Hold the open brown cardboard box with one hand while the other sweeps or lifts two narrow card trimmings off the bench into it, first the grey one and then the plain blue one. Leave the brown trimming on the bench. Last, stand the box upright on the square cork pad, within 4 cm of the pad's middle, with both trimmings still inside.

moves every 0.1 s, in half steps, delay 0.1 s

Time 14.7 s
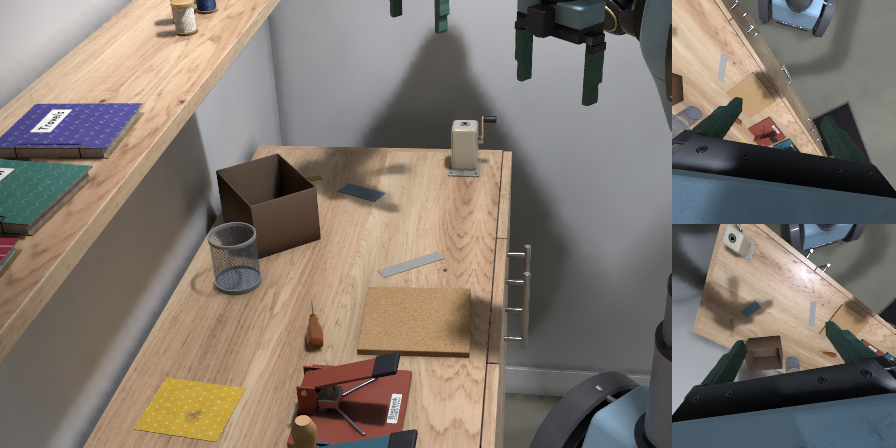C530 R526628635501600500557499418110e558594699 L566626550500600500556500417110e629585513

hold
R498502500500502500500
R490506500502508500500
R476512498505520503500
R458522496509532506500e483498477
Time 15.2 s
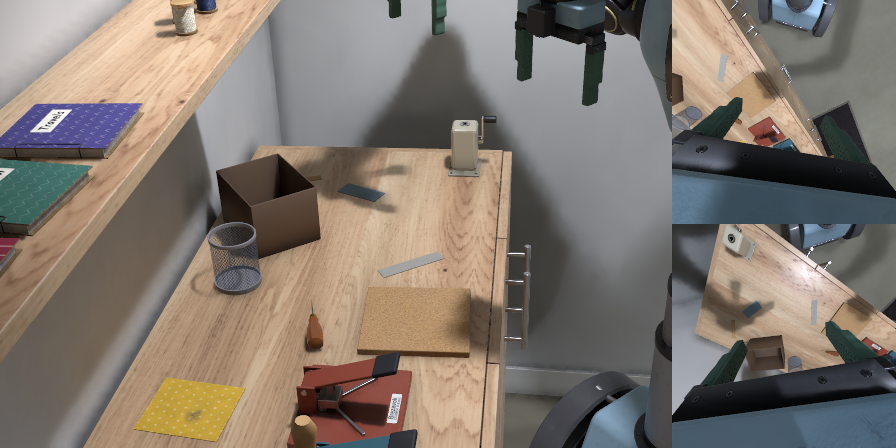C530 R524629635500600501553501415110e558594698 L566626550500600500556500417110e629585513

R444532494512542509500e477500468
R431542495514552512500e473502460
R420552499517560516500e467506451
R414562499519566521500e462514445
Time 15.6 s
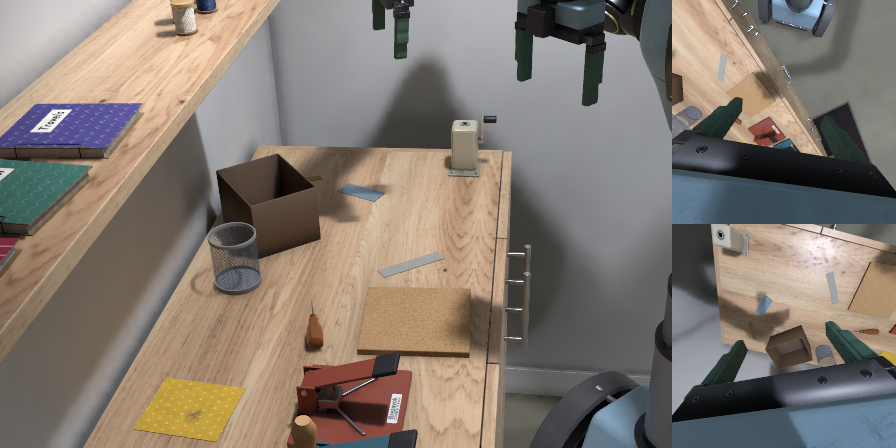C530 R511637633495599511520512403110e554594692 L566626550500600500556500417110e629585513

R411572501520568526500e460518439
R409582502521570532500e460526435
R413588503521568538500e461536433
R420588505519562540500e463546433
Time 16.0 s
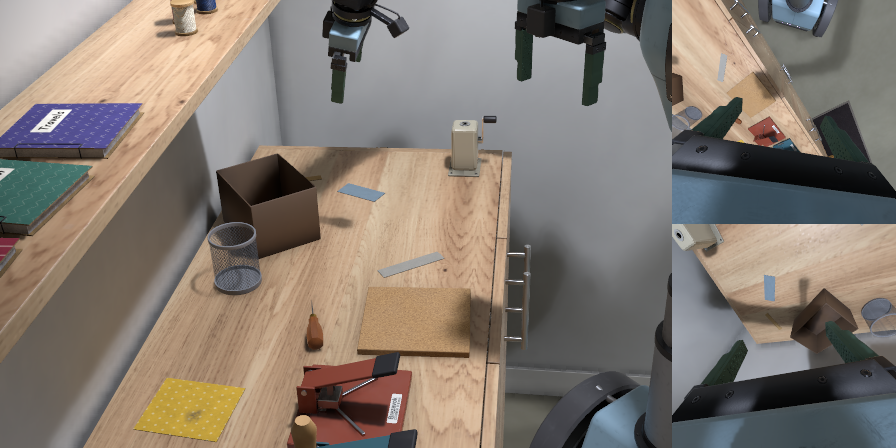C530 R492654634487594532465526410110e545598678 L566626550500600500556500417110e629585513

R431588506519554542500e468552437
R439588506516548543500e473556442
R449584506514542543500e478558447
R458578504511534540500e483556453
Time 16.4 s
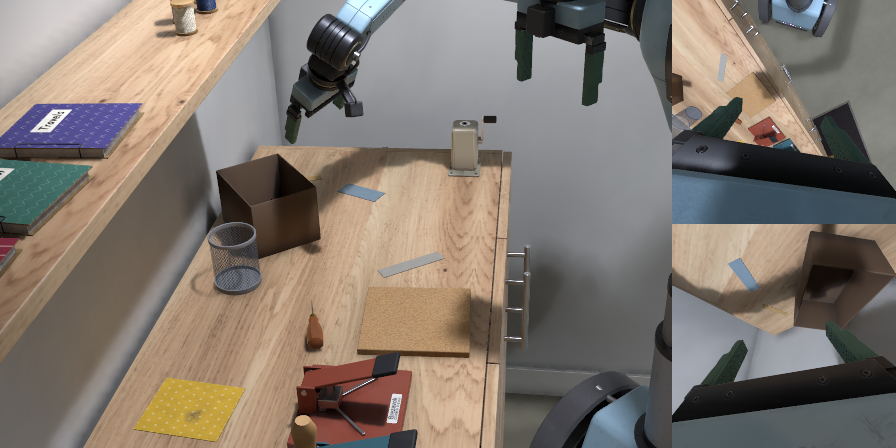C530 R477673635477583551426519436110e538609663 L566626550500600500556500417110e629585513

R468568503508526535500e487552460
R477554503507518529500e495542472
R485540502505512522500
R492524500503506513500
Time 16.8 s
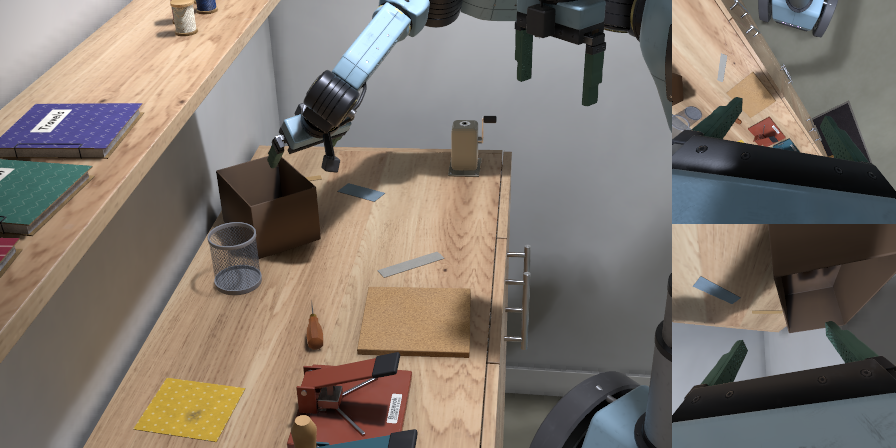C530 R471687635469572562412504452110e535620654 L565626549500600500556500417110e629585513

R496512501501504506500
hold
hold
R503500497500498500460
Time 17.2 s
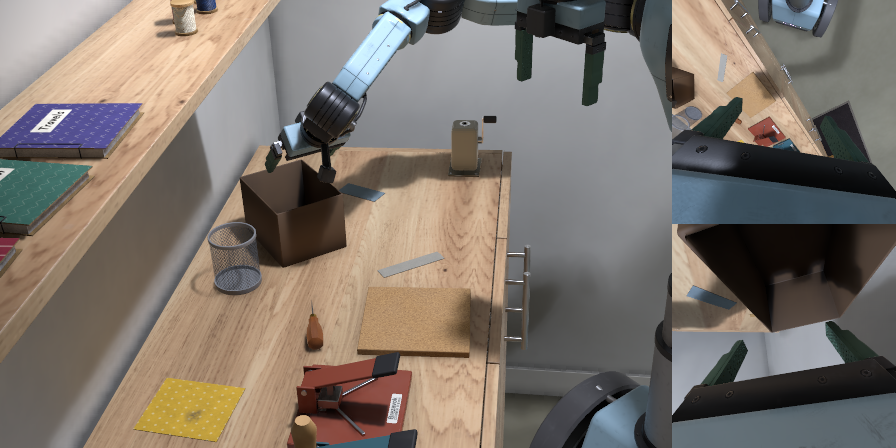C530 R470690636468571563411500454110e535623652 L566626550500600500556500417110e629585513

R513502489500498500460
R528506480500498500460
R546508464500498500470
R557514454
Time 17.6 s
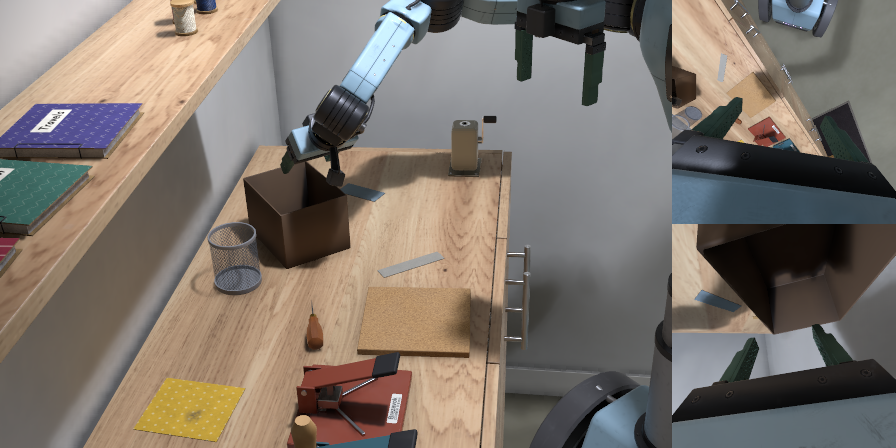C530 R474690632467571562412500453069e535622652 L565626550501600500556500417110e629585513

R546532462500498500500
R528550478
R513556491
R503550497
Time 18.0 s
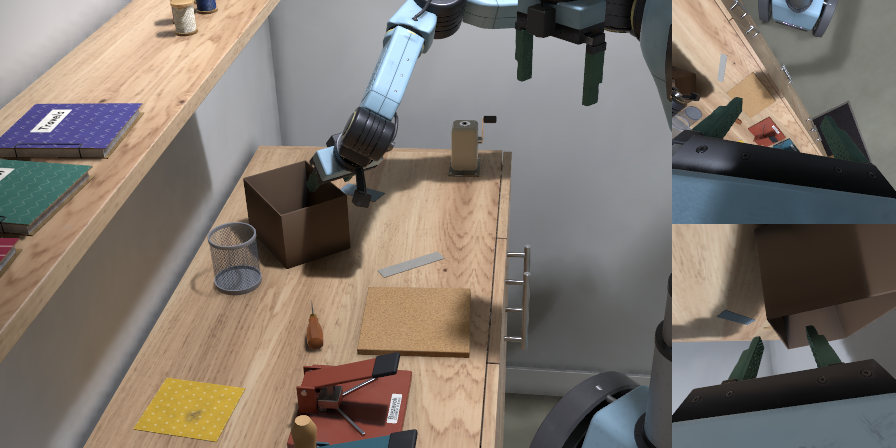C530 R483698625466571562412500452060e535624650 L566626550501600500556500417110e629585513

R500534500
R500520500
R498510500
hold
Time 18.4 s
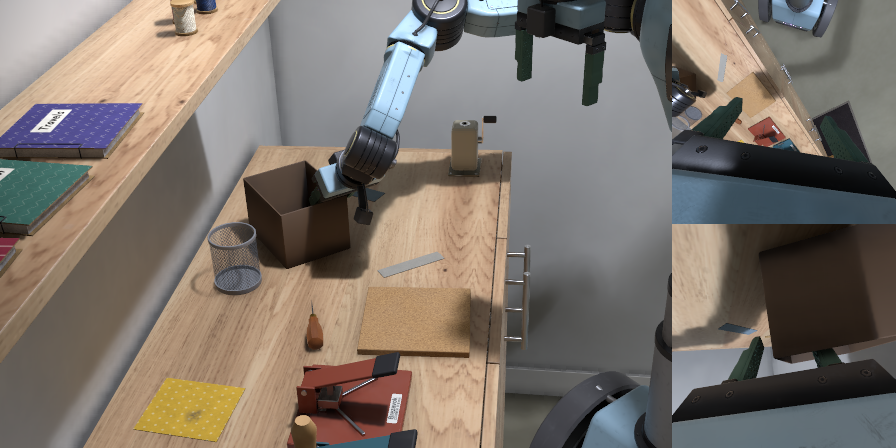C530 R483705625466571562412500452060e535629647 L566626550500600500556500417110e629585513

R500500500
hold
R500500500500500500460
R500500500500500500460
R500500500500500500460
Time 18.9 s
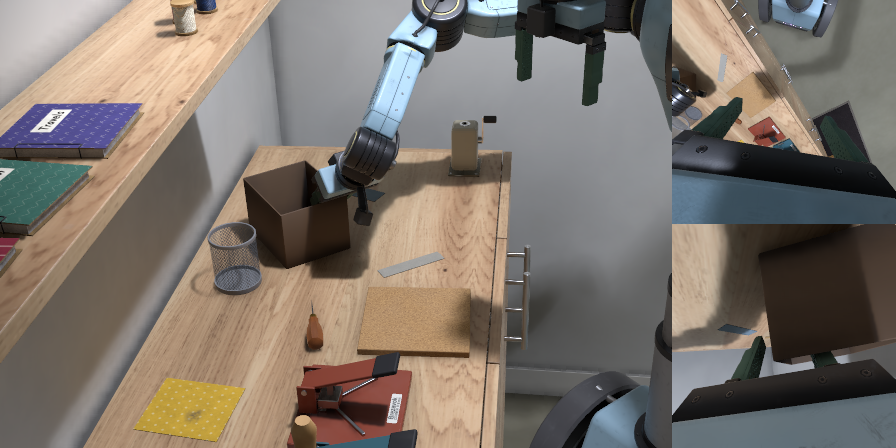C530 R483705625466571562412500452047e535629647 L566626550500600500556500417110e629585513

R500500500500500500460
hold
hold
hold
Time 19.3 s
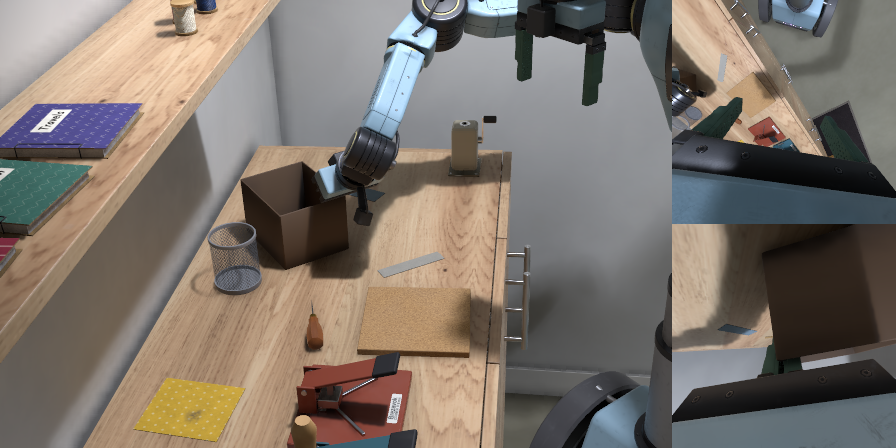C530 R483705625466571562412500452003e535629647 L566626550500600500556500417110e629585513

hold
R500492500 L492500498502490500460
R502482500 L482502498506478501460
R503462497500498500500 L472510497510466502460
R509446488500494500500 L466518496512456503464
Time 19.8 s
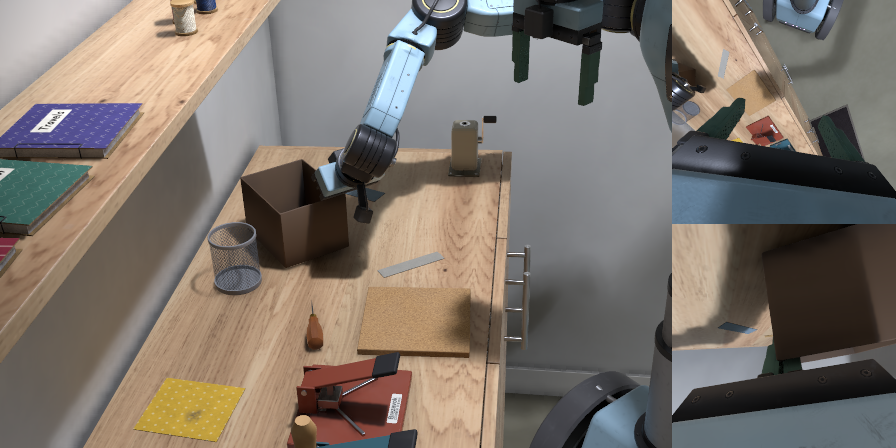C530 R483704625466571562412500452002e535628648 L564626549500600502562502422096e629585513

R529448466500484500500 L466526496514450503500
R549464444502474500500 L468530496514448503500
R560480432502468500500 L470532495514450503500
R563490427500466500500 L470536497514450503500
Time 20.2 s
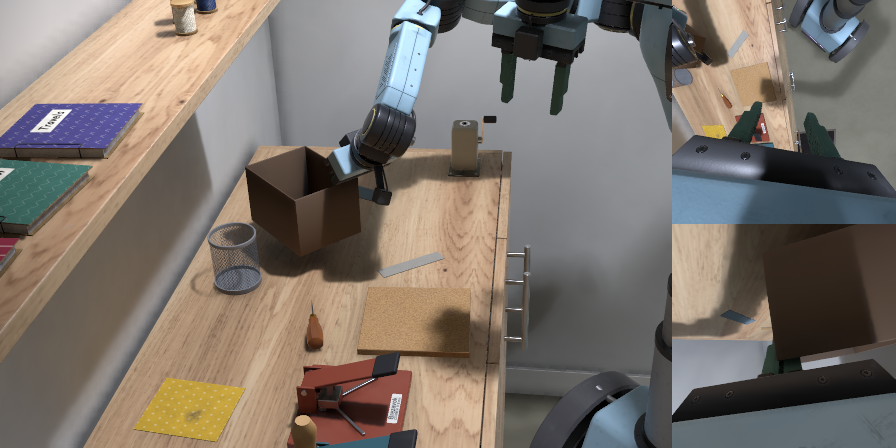C530 R490694618459571557419500441002e535621650 L556631549496599511586509450060e627589512

R563494427500466500500 L470538497514448503500e500510490
R563496427500466500500 L470538495514450503500
R566496426500464500500 L470536495514450503500
R566496426500464500500 L470536495514450503500
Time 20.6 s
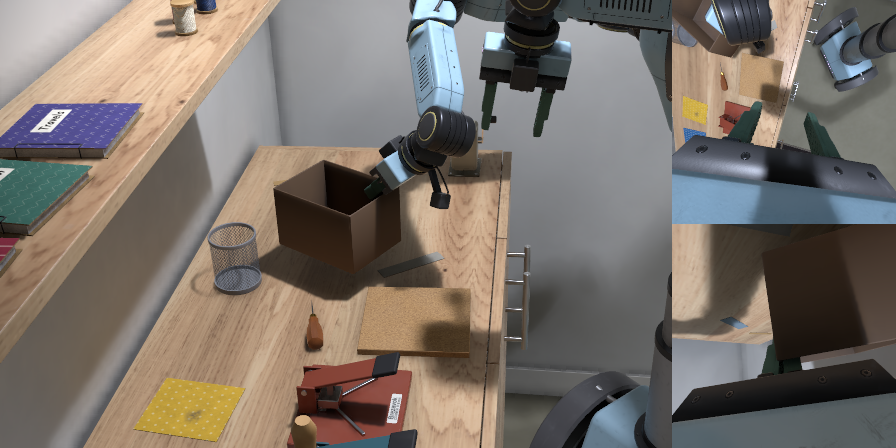C530 R504692602445571544437500422002e536618644 L550639548488598518598514488060e626592510

R564496425500464500500 L470538497514448503500
R566496426500466500500 L470538495513448505500
R566496424500466500500e515486446 L470538495513448505500
R565496429500466500500e517488449 L468536494514448503500
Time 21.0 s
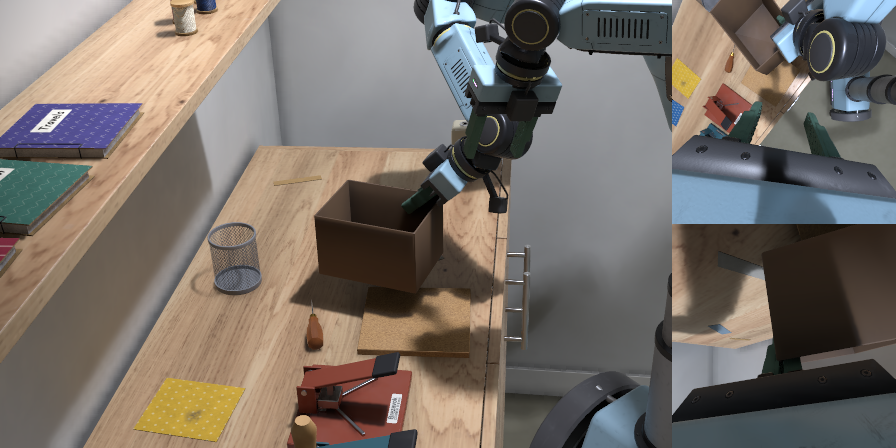C530 R519691586435571528461500408002e538616635 L543648547478595521595516528060e625595508

R551496445500472500500 L468538494514448503500
R532498463500482500500 L471536493514450503500e495502503
R517498480 L471536493514450503500e494500507
R506500493498498500500 L469536492514448503500e491504510
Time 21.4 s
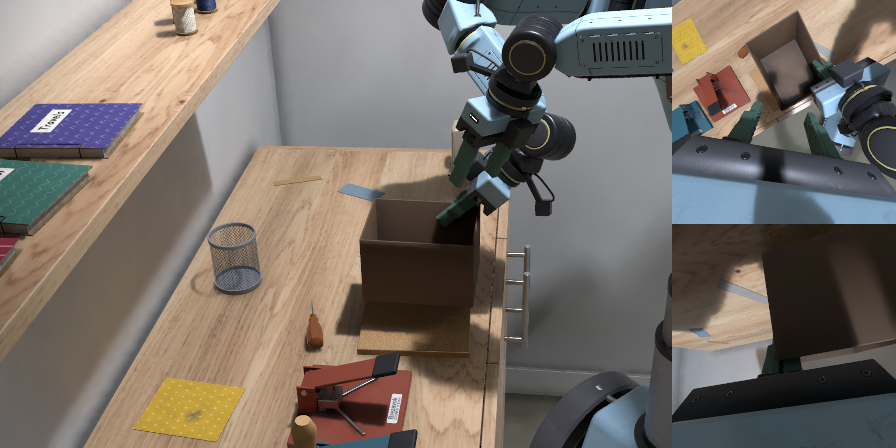C530 R530690574431571514480500402002e541614626 L536656545468592520576513563060e624597508

L471538493514450503500e488504514
L471538493513450505500
L471542493513448505500
L473546491514452503500
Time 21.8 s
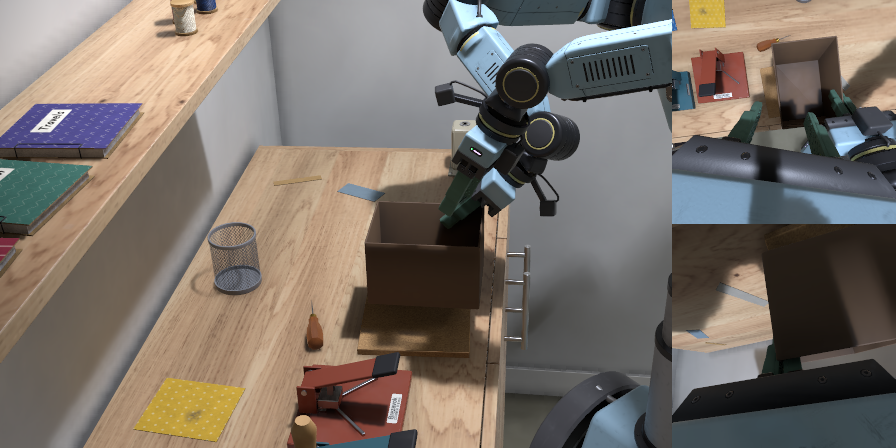C530 R531690573431571513481500402002e541614625 L530665544458590515546507589060e622598511

L481546493510466502500
L488540497504480501500
L496524499502490500500
hold
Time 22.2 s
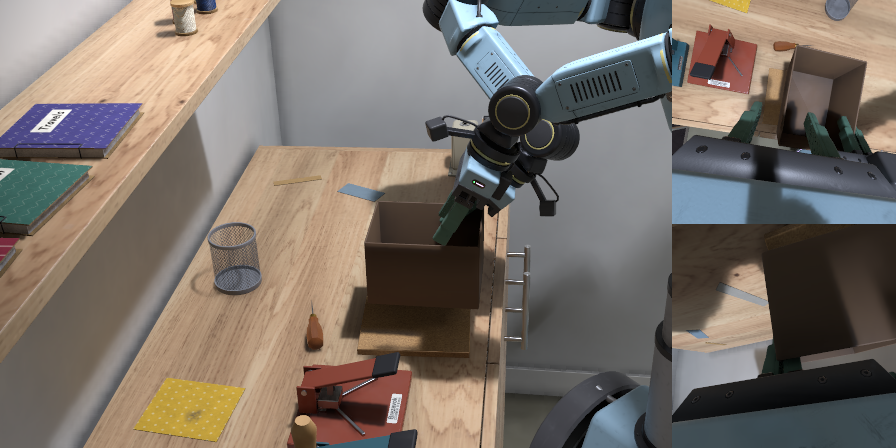C530 R531690573431571513481500402002e541614625 L525674542454588509521501598060e618600515

L500500498
hold
L500502500
L500512500
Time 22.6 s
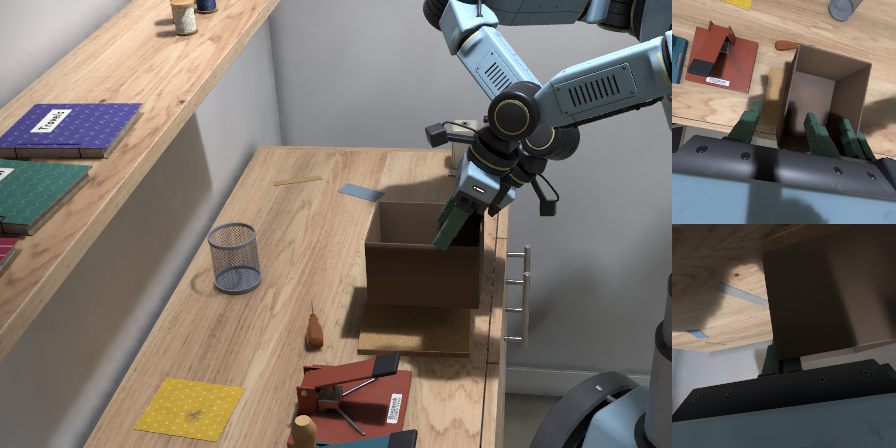C530 R531690573431571513481500402002e541614625 L525675542453588509519500598060e618601515

L500526502
L499542504
L501552504
L501548502
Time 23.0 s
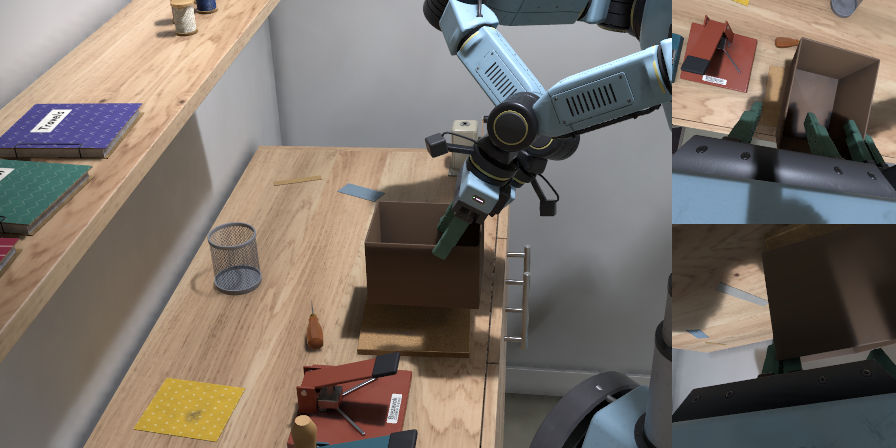C530 R531690573431571513481500402002e541614625 L525681543453588509519500598060e616603516

L500538502500502500500
L500528502e495524495
L501518502e498518493
L502508500e501508496
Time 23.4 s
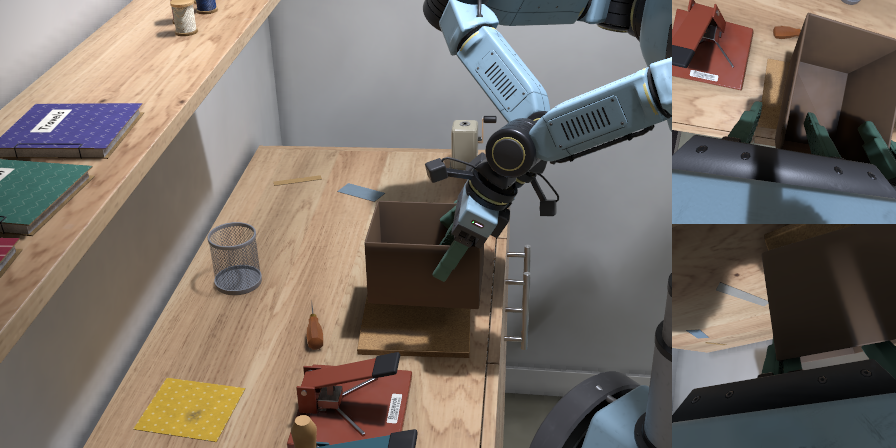C530 R531690574431571513481500402002e541614625 L525690543454588509520500598060e615609516

Le500504498
L500500500
hold
L500500500500500500460
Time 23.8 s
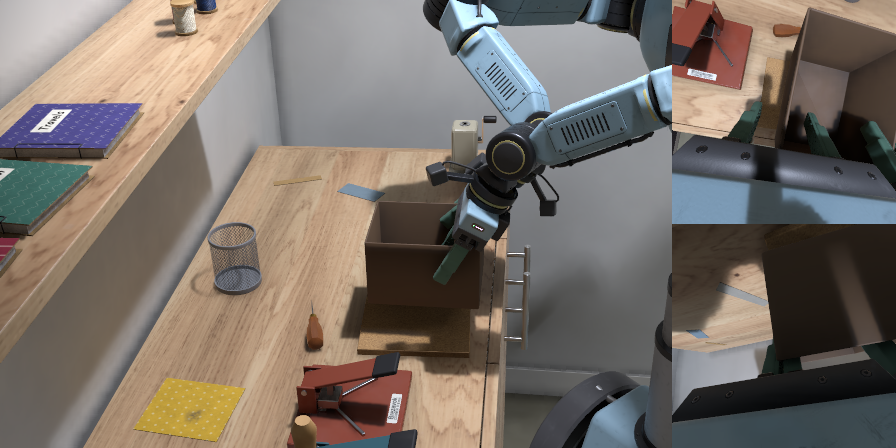C530 R531690574431571513481500402002e541614625 L525691543454588509520500598060e615610515

L500500500500500500460
L500500500500500500460
L500500500500500500460
L500500500500500500471
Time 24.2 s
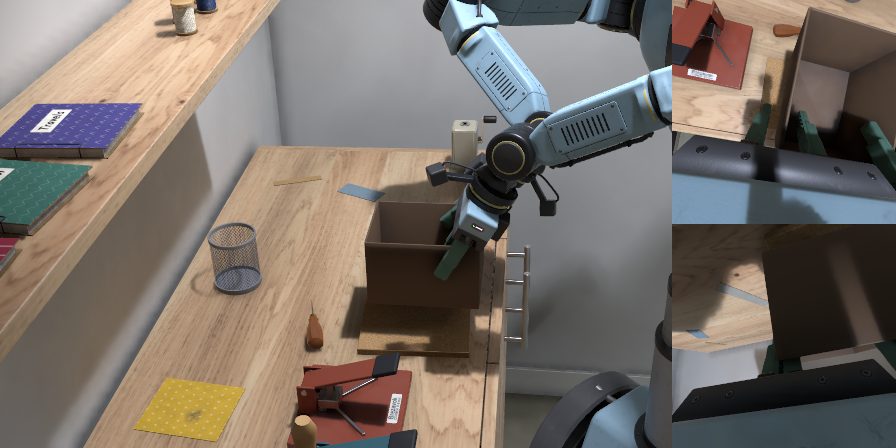C530 R531690574431571513481500402002e541614625 L525691543454588509520500598029e615610515

hold
hold
hold
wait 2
R500500500500500500535
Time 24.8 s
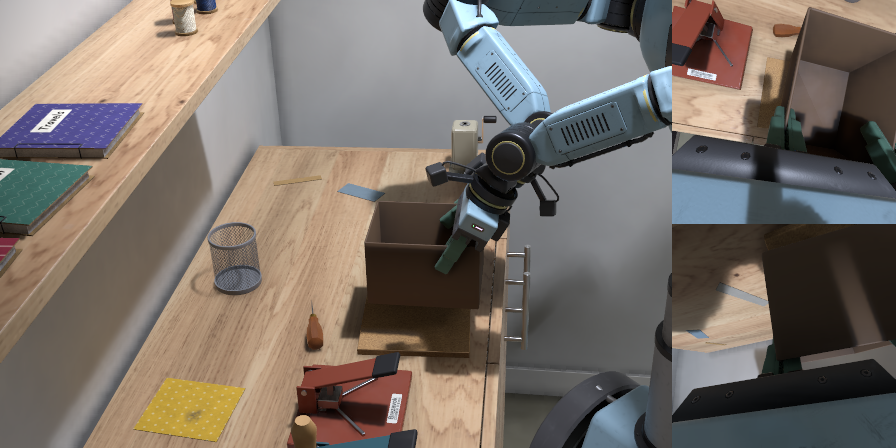C530 R531690573431571513481500402002e541614625 L525691543454588510520500598002e615610515

hold
hold
hold
hold
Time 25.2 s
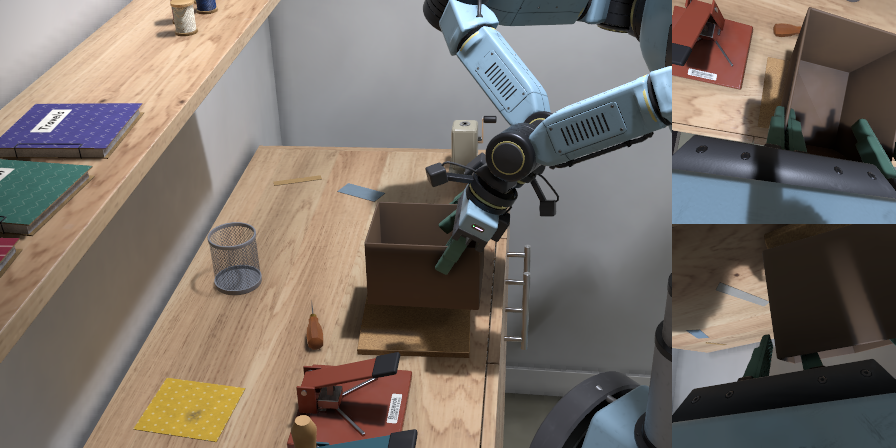C530 R531690573431571513481500402038e541615625 L525691543454588509520500598002e615610515

hold
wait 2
R500488500
R500470500
R500444502500502500500
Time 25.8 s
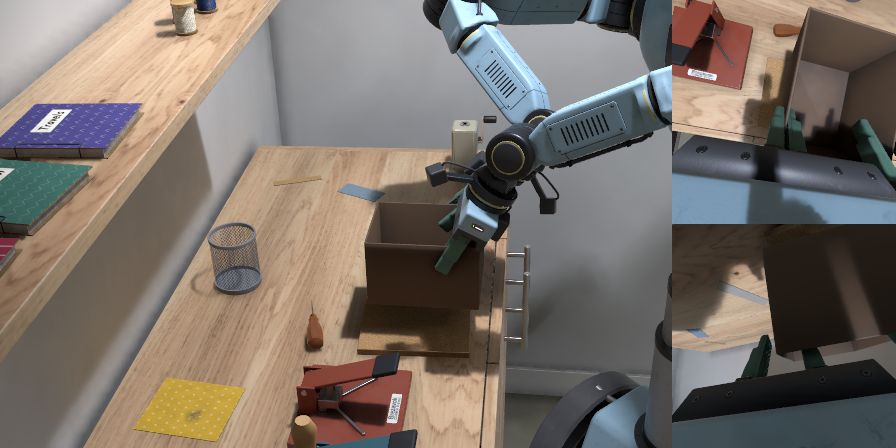C530 R531688573431571513481500402037e541614626 L525691543454588509520500598002e615610515

R498420508498508500500
R491418520492520500500
R481446536484536498500
R474468547478548497500
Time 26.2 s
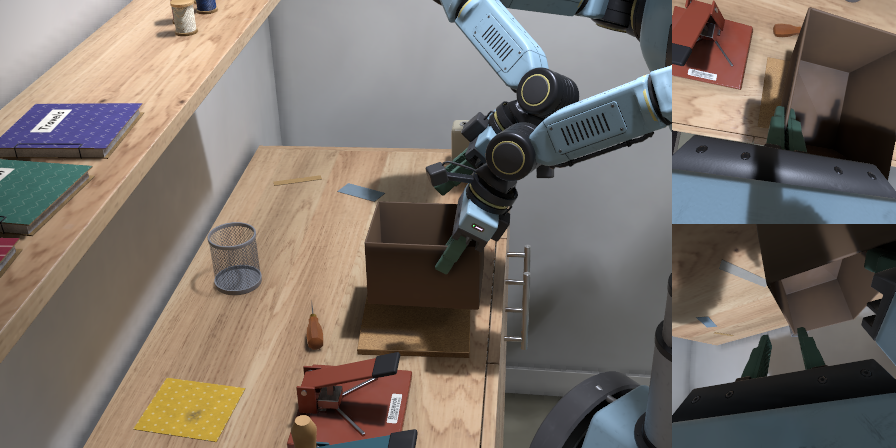C530 R529673577433572517470495405037e541606631 L525691543454588509520500598002e615610515

R473476551478552499500
R478482548478552499500
R479486544478550497500e499484537
R480492540478550497500e503480532
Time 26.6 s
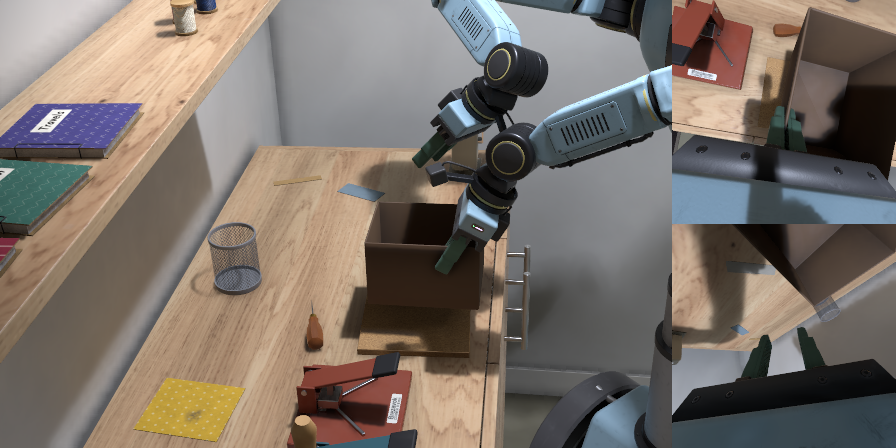C530 R524668587444577529436482425037e539605640 L525691543454588509520500598002e615610515

R483500535478552499500e499492529
R486512532478550499500
R489522526478550497500
R493532521478550497500
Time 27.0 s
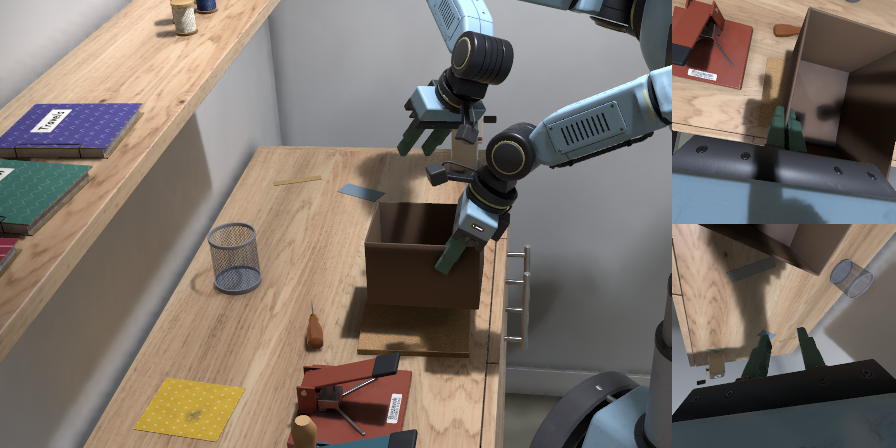C530 R520669594458584535413473459037e539603647 L525691543454588509520500598002e615610515

R497540514478550499500
R500548508478550499500
R501556506478550499500
R501560502478550499500
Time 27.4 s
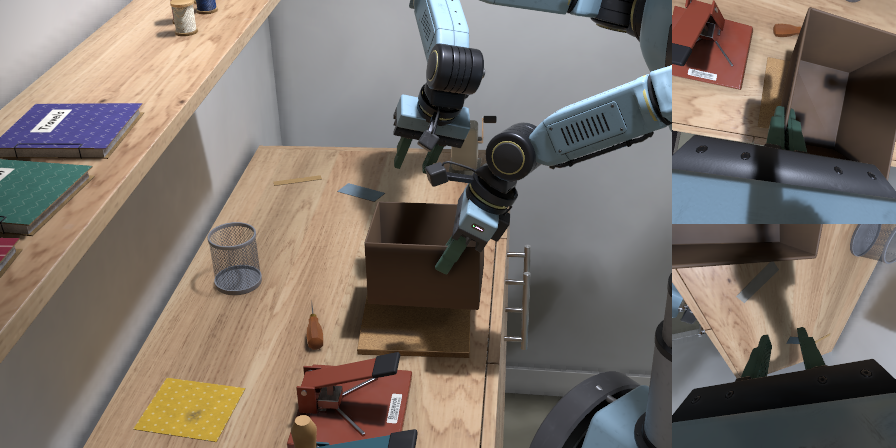C530 R519678597473590534404472500037e537610651 L525691543454588509520500598002e615610515

R501560502478550497500
R502560500478550497500
R500560500478550499500
R500560502476550498500
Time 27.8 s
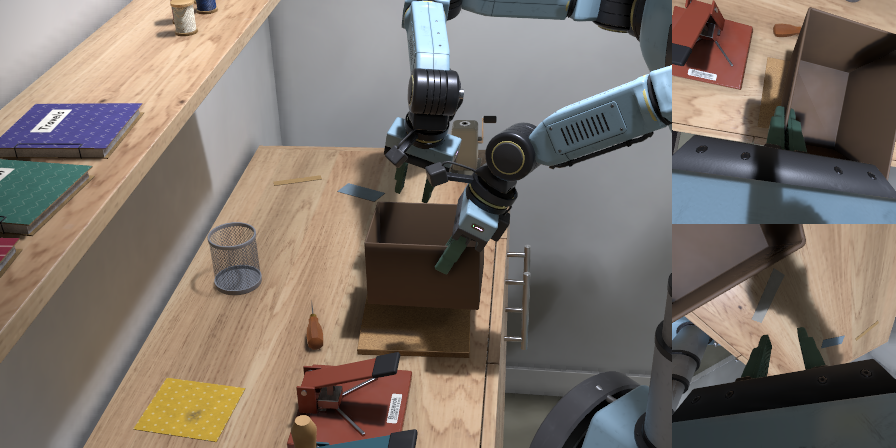C530 R520692597488596526412477541037e535618654 L525691543454588509520500598002e615610515

R500560502476550498500
R500560500478550499500
R500562498478550499500
R500566498478548499500
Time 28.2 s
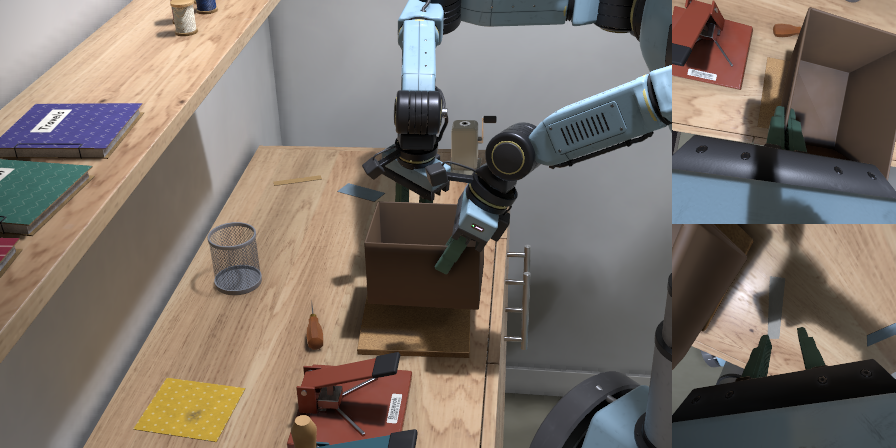C530 R520705597497599512434488574037e535626660 L525691543454588509520500598002e615610515

R500570502480542499500
R498562501486530499500
R500544500492516498500
R500522498
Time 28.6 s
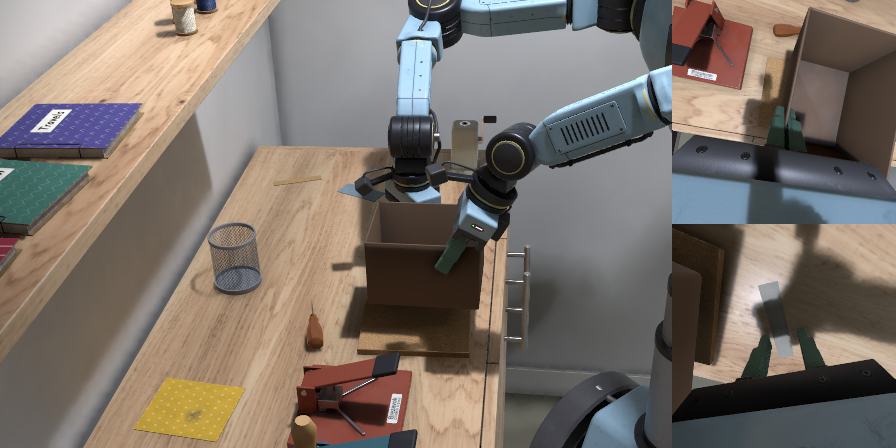C530 R519719598500600501458500591037e536634664 L525691543454588509520500598002e615610515

hold
R500500500
R500500500
hold
R500502498
R505504497
